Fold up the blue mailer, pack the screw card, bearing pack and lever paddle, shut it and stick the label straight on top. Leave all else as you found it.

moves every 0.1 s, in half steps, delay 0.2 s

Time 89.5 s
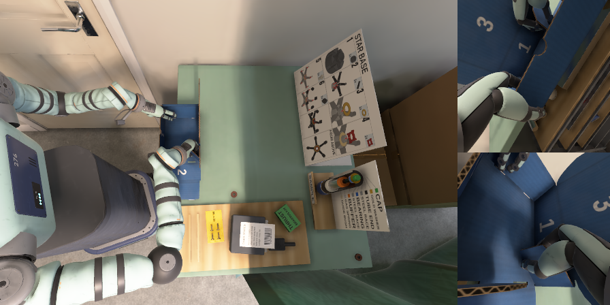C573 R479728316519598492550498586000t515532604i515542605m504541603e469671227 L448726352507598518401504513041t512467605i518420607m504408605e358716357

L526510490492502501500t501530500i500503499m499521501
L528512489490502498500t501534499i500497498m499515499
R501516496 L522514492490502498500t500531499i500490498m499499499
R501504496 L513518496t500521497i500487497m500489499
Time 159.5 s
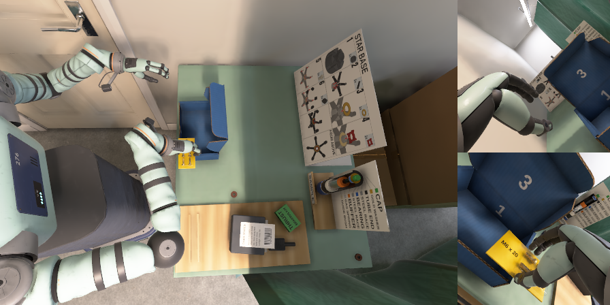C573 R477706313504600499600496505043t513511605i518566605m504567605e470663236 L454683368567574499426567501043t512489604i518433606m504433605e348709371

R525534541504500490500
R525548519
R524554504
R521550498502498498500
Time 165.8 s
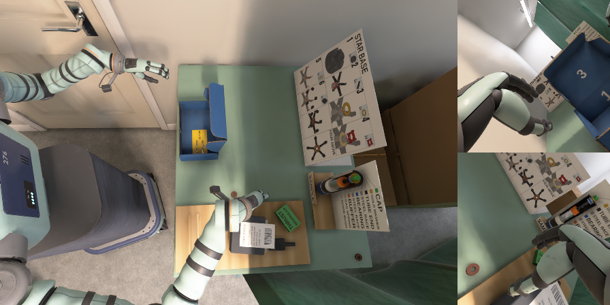C573 R529699269500600500591500541074t513496604i518582605m503583606e467656197 L454684367567574499426567501043t512489604i518433606m504433605e345704367

Re488480512 Le489464484
Re485478514 Le488464486
Re487478514 L498500500e488462488
Re487478514 Le490462490
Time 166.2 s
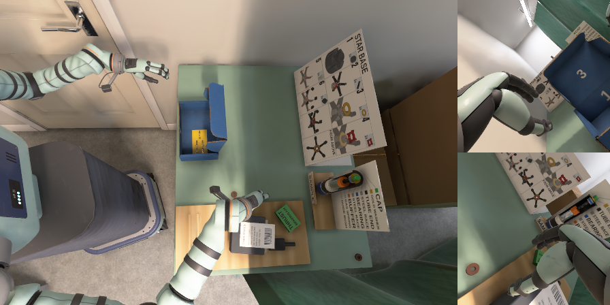C573 R529699269500600500591500541074t513496604i518582605m503583606e464652199 L454683367567574499426567501043t512489604i518433606m504433605e341697363

Re487478514 Le491462492
Re487478516 Le491462494
Re487476516 Le493460495
Re489476516 Le494458497
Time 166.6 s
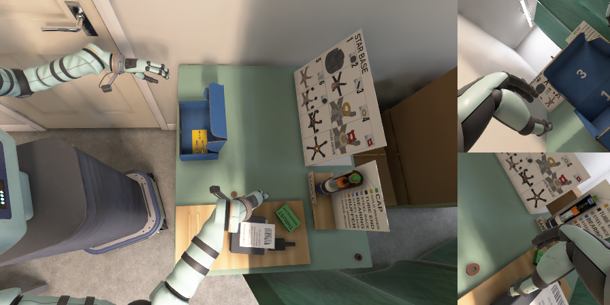C573 R529699269500600500591500541074t513496604i518582605m503583606e461647201 L454684367567574499426567501043t512489604i518433606m504433605e339688361

Re489476518 Le494458499
Re489476518 Le496458499
Re488474520 Le496456501
R498496498e490472521 L498496500e497454506
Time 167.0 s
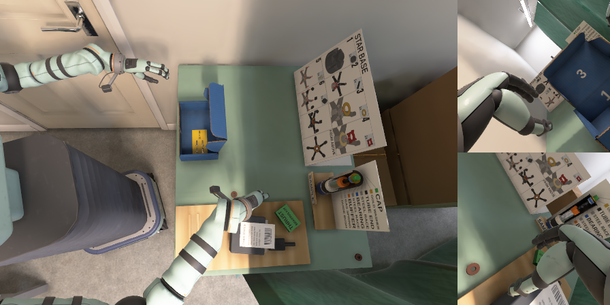C573 R529699269500600500591500541074t513496604i518582605m503583606e459641205 L454684367567574499426567501043t512489604i518433606m504433605e337679360

Re490474521 Le499454508
Re490476523 Le501456508
Re490474525 Le501456508
R498496500e492478521 Le503464509
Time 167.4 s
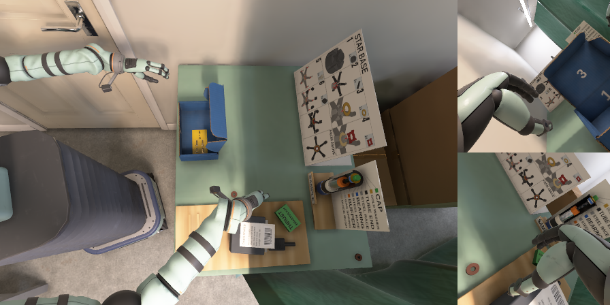C573 R529699269500600500591500541074t513496604i518582605m503583606e456635209 L454683367567574499426567501043t512489604i518433606m504433605e335669361

Re495484515 Le503472509
Re496490511 Le503482507
L498494498e501486504
R498494498 Le502490502
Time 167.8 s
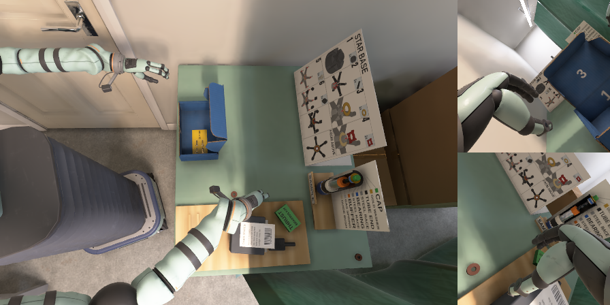C573 R528699269500600500591500541074t513496604i518582605m503583606e455630213 L454684367567574499426567501043t512489604i518433606m504433605e335661363

R498494498
L498496500
hold
hold
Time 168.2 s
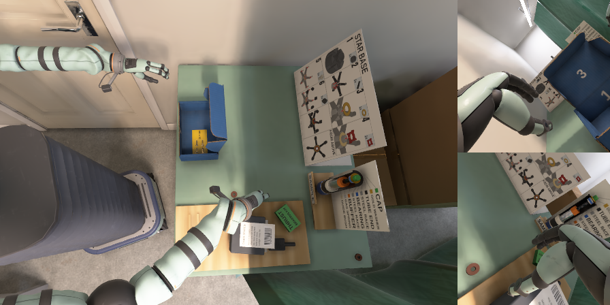C573 R529699269500600500591500541074t513496604i518582605m503583606e454629215 L454684367567574499426567501043t512489604i518433606m504433605e336659364

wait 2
R497496495 L499496496 B500500501
R495496491 L501496494 B501500503
R494496487500502500500 L501494492500502500500 B502500505
R495496485500504500500 L504496490 B502500506
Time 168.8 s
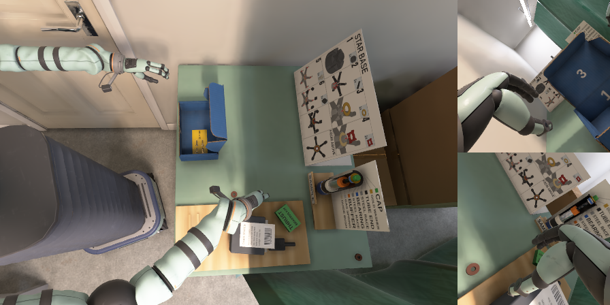C573 R528699269500600500591500541074t513496604i518582605m503583606e454629214 L454684367567574499426567501043t512489604i518433606m504433605e335659363

R495496483 L506496491500504500500 B502500507
R494496479500502500500 L504496489 B502499508
R492496476500504500500 L505496485500504500500 B502499509
R491496472500506500500 L507494483500504500500 B503500510
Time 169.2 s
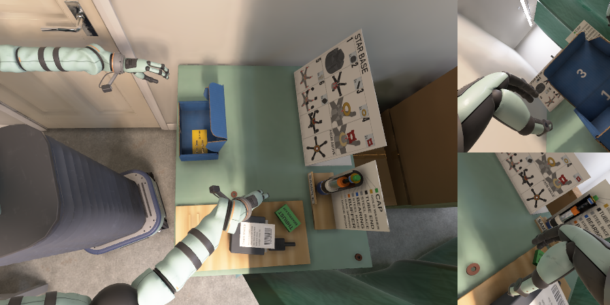C573 R529699269500600500591500541074t513496604i518582605m503583606e456630212 L454684367567574499426567501043t512489604i518433606m504433605e336659364

R491496470 L507496483500504500500 B504500511
R491496468500504500500 L507498481500506500500 B504500513
R490498466500506500500 L510496479500506500500 B504500514
R490496464500506500500 L510496479500506500500 B504499515
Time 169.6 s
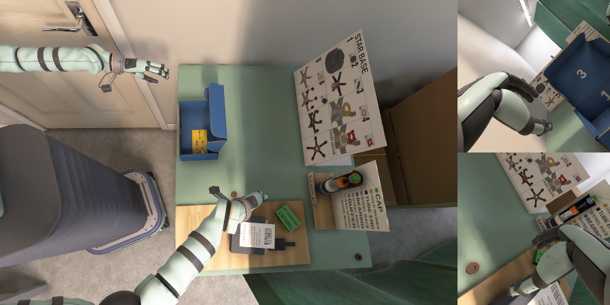C573 R528699268500600500591500541074t513496604i518582605m503583606e458630209 L454683367567574499426567501043t512489604i518433606m504433605e336659363

R487496459500506500500 L510496477500508500500 B505499516
R486496455502508500500 L511496473500508500500 B505500517
R488498455500508500500 L513496474500506500500 B505500518
R488496455500508500500 L513496474500508500500 B506499519
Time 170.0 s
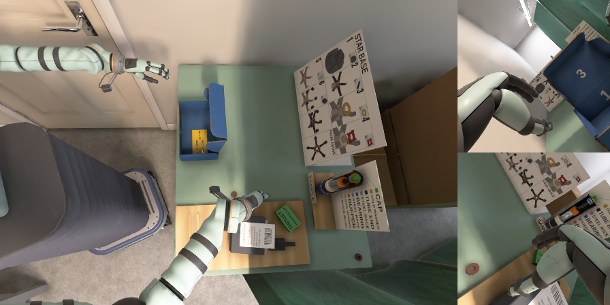C573 R528698268500600500591500541074t513496604i518582605m503583606e461631206 L454684367567575498426567501043t512489604i518433606m504433605e336659364

R486496453500508500500 L513496474500508500500 B506499520
R484498451500508500500 L515498472500508500500 B506499521
R485498449500508500500 L513496470500508500500 B506500521
R485496447500508500500 L514496468500510500500 B506500521
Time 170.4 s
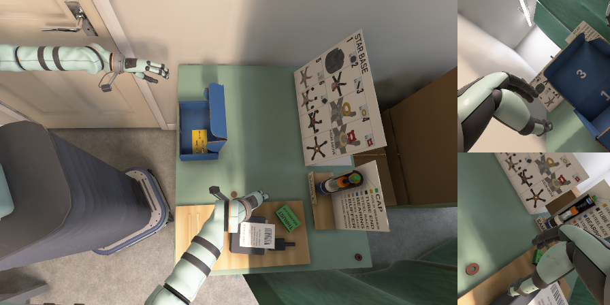C573 R528699269500600500591500540074t513496604i518582605m503583606e466631202 L454683367567575499425567501043t512489604i518433606m504433605e336659363

R483496444500508500500e490488456 L514496468500510498500 B506499522
R483496444500510500500 L514498468500508500500 B507499523
R484498442500510500500 L516496466500510500500 B507499524
R484498442500508500500 L518496467500510500500 B507500524
